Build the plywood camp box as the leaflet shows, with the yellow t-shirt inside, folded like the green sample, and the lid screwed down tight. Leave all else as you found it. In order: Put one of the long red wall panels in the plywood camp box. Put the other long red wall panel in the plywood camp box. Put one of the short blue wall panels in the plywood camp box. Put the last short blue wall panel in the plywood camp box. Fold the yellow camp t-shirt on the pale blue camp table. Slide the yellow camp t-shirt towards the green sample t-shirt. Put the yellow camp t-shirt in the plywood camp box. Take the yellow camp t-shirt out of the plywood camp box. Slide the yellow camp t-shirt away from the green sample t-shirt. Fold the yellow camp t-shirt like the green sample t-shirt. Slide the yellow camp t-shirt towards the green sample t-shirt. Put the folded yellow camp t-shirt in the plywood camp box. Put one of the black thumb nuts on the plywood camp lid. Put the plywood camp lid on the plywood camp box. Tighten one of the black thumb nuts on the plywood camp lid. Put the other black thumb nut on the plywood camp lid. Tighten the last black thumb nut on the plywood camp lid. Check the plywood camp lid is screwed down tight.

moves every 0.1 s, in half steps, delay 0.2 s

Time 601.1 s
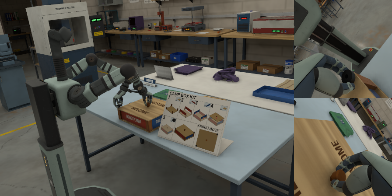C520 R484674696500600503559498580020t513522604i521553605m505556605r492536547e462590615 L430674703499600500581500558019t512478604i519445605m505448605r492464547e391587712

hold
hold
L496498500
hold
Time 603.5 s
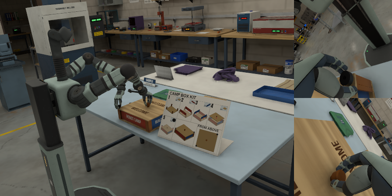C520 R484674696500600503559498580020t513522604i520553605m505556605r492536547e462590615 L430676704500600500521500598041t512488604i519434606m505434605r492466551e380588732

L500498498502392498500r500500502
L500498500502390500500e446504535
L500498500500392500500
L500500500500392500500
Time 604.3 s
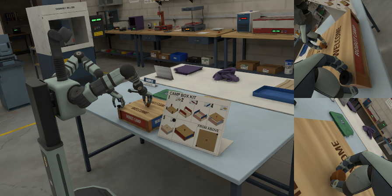C520 R484674696500600503559498581020t513522604i520553605m505556605r492536547e462591614 L430676703500600500402499519042t513488604i520434606m506433605r492466555e361587746

L502498500500412498500e579474404
L500498500502408500500
L500498500502406500500
L498498498500420500500
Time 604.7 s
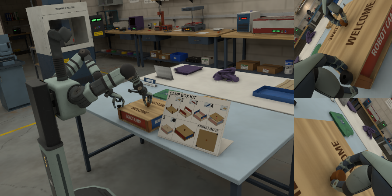C520 R484674696500600503559498581020t513522604i520553605m505556605r492536547e462590615 L430676703500600500411500454042t513488604i520434606m506433605r492466555e376580731

L498498500500438498500
L496500500500464498500
L496500500500488500500
hold
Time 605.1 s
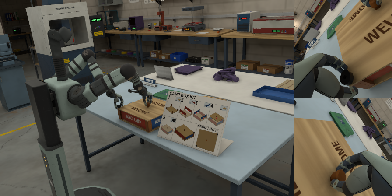C520 R484674696500600503559498581020t514522604i520553605m505556605r492536547e462590615 L430675703500600500446500416042t513488604i520434606m506433605r492466555e387580713

Rt502523492
Lt500499500i500502500m500501500
Lt500495500i500505500m500505500
Li500506500
Lt500495500i500506500m500505500
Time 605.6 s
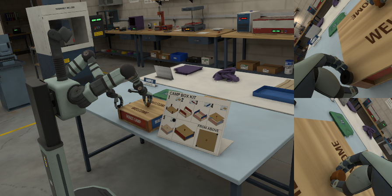C520 R484674696500600503559498580020t513522604i520553605m505556605r492536547e462590615 L430675703500600500448500415041t513488604i520434606m506434605r492466555e388580711

Lt500496500i500507500m500505500
Lt500496500i500507500m500505500
Lt500496500i500505500m500505500
Lt500496500i500501499m500506500
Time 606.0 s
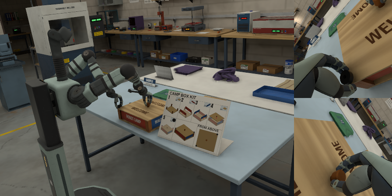C520 R484674696500600503559498580020t513522604i520553605m505556605r492536547e462590615 L430675703500600500448500415028t513482604i520442606m505440605r492466555e388580711

Lt500496500m500500499
Lt500490498i499509498m500505498
Lt502479493i498515496m499511495r500500498
Lt502476491i497517495m499513495
Lt502475491i497517495m499514495r500500497
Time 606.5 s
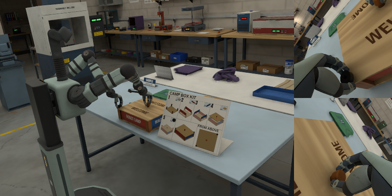C520 R484674696500600503559498580020t513522604i520553605m505556605r492536547e462590615 L430675703500600500448500415023t513479605i521443605m506442605r492466555e388580711

Lt502475491
Lt502474490r500500498
Lt503470487i497518493m500515493r500500498
Lt503468486r500500498
Rt501523492m499488495 Lt503468485i497519492m500516492r500500498
Lt503467485r500500498
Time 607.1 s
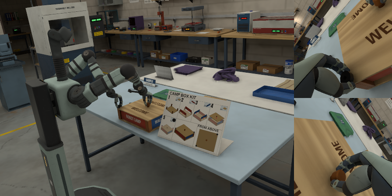C520 R484674696500600503559498580020t513522604i520553605m505556605r492536547e462590615 L430675703500600500448500415020t513478604i521446606m505444605r492466551e388580711

Lr500499498
Lt504466484m498517492
hold
hold
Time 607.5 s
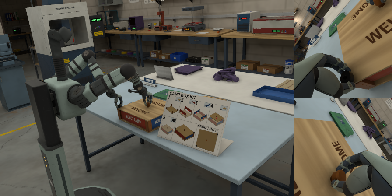C520 R484674696500600503559498580020t513522604i520553605m504556605r492536547e462590615 L430675703500600500448500415020t512478604i523448605m507444605r492466549e388580711

L498502500500512500500t505466484r500499499
L498504500500524500500
L496504500500532500500
L496504500500538500500
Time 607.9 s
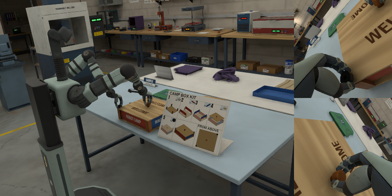C520 R484674696500600503559498580020t513522604i520553605m504556605r492536547e462590615 L430676703500600500445500416019t512478604i523448605m507444605r492465548e387580712

L496504500500556500500
L496504500498572500500
L496504500498580500500t506465483i494518493r500499499
L496504502500580500500
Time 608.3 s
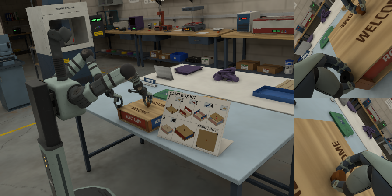C520 R484674696500600503559498580020t513522604i520553605m504556605r492536547e462591615 L430676703500600500423500437019t512478604i523448605m507444605r492464547e383579719

L496504502500580500500
L496504502500582500500
L496506500498582500500
L498506500498582500500e463540545
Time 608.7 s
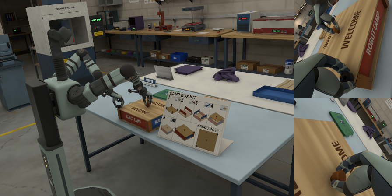C520 R484674696500600503559498580020t512522604i520553605m504556605r492536547e462591615 L430675703500600500400500490020t514478604i520446606m506445605r492463546e369582739

L498504500500582500500
L498504500500578500500
L498504500500548500500
L498504500500518500500
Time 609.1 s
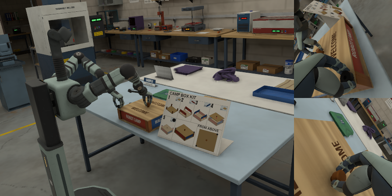C520 R484674696500600503559498580019t512522604i520553605m504556605r492536547e462591615 L430675703500600500412500548020t515478604i520446606m506445605r492463546e360588748

Lt502466484i497520492m498515493
hold
L498504500500502500500
L498504502500516500500
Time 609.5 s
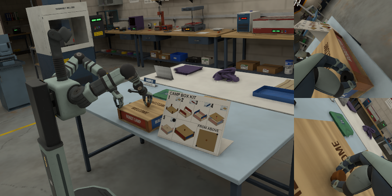C520 R484674696500600503559498580019t512522604i520553605m504556605r492536547e462591615 L430675703500600500425500566020t516478604i520446606m505445605r492463546e360589748

L498506502500532500500t501466484
L498506502500554500500
L498506500500572500500
L498506500500580502500
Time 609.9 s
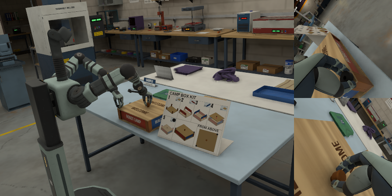C520 R483674696500600503559498580020t512522604i520553605m504556605r492536547e462591615 L430676703500600500433500574019t516478604i519446606m503446604r492463546e361589748

L498504500500582502500
L498504500500582500500t499466484
L498504500500584500500
L498504500500582500500
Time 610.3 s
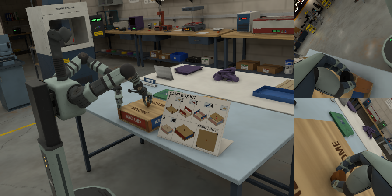C520 R483674696500600503559498580020t512522604i520553605m504556605r492536547e462591615 L430676703500600500483500599019t515478604i519446606m503446605r492463546e370589742

L500504500500582500500
L500504498500584500500
L500504498500580498500
L500504498500566498500
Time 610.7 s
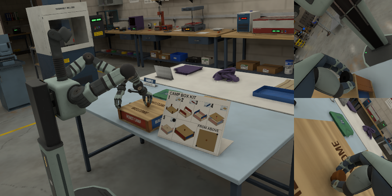C520 R484674696500600503559498580020t512522604i520553605m504556605r492536547e462590615 L430676704500600500543500590020t513478604i519446606m503445605r492463546e383588728

L498504498500546500500
L498502498500524500500t500467484
hold
L498504500500502500500
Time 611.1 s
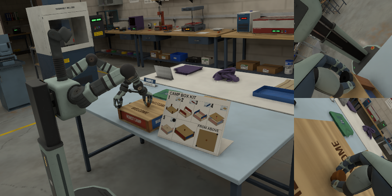C520 R484674696500600503559498580020t512522604i520553605m504556605r492536547e462590615 L430676704500600500579500561020t513478604i519446606m503445605r492463546e391588714

hold
hold
L498502498t501474490i499515494m501513495
L498500498t500491498i500505499m501505499
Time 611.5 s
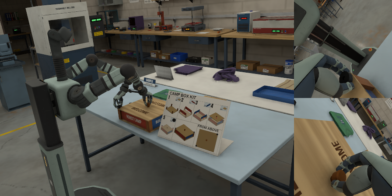C520 R484674696500600503559498580019t512522604i520553605m504556605r492536547e462590614 L430676704500600500582500558020t510477604i519446606m503444605r492463546e391588713

Lt501500500i500499500m499500500
Lt501500500m499500500
L498502502500488500500t501500500i499499500m499499500
L498500502500472500500i499499500
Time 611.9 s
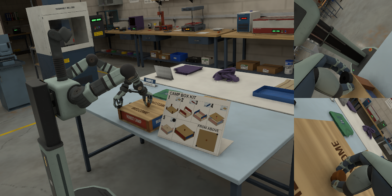C520 R484674696500600503559498580019t512522604i520553605m504556605r492536547e462590614 L430676703500600500582501558022t510479604i520446606m504443605r492463546e391588713

L498500502502440498500t500502500i499497500m500498500
L498500502502408498500t501506499i499492499m501494499r500501503e449506597
L498500502500394500500t501508500i500489499m501489499r500501504
L496498502500390500500t502507500i501490499m502491499r500501504
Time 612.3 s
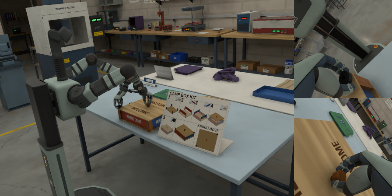C520 R484674696500600503559498580019t512522604i520553605m504556605r492536547e462590615 L430676703500600500566500575026t511480604i519443606m503441606r492463546e388588720

L496498498500390500500t501504501i501496500m502496500r500501505
L498498498500392500500i501500500m501501500r500501504
L498500500500392500500t501500500r500501504
L500498500500392498500i500501500m500502500e444508537
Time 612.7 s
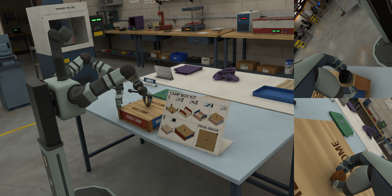C520 R484674696500600503559498580019t512522604i520553605m504556605r492536547e462590614 L430676704500600500490500600044t512488604i519432605m505431605r492465551e372590741

L500498500502392500500i500501500
L500498500502390500500
L500498500502396498500e518482482
L500500498502404498500e541484469
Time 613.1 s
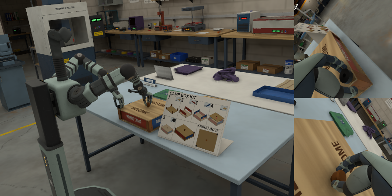C520 R484674696500600503559498580019t512522604i520553605m504556605r492536547e462591614 L430676704499600500422499562042t513488604i520433605m505433605r492466555e360590749

L500500500500410500500
L500498500500410500500
L500498498502410500500e583472403
L502498498502408500500
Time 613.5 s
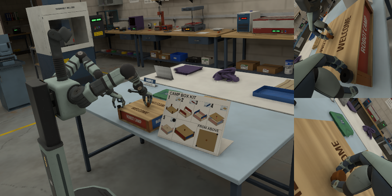C520 R484674696500600503559498580019t512522604i520553605m504556605r492536547e462591615 L430676704499600500400499494042t513488604i520433605m505434605r492466555e367585742

L500498500500406498500
L498498500502418498500e551496407
Rt501522492i498487495m501488495 L498498500502440500500e532496430
L498500500500466500500
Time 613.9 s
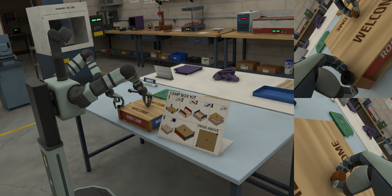C520 R484674696500600503559498581019t512522604i520553605m504556605r492536547e462590615 L430676704500600500426500433042t513488604i520433605m505434605r492466555e383581721

L496500500500486500500
hold
hold
Lt500499500i500501500
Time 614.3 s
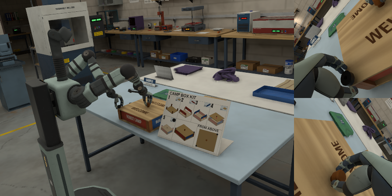C520 R484674696500600503559498580020t512522604i521552605m505556605r492536547e462590615 L430676704500600500448500415042t513488604i520433605m505434605r492466555e388580711

Lt500496500i500504500m500504500
Lt500495500i500505500
Li500505500m500504500
Lt500496500i500505500m500504500
Lt500497500i500505500m500504500
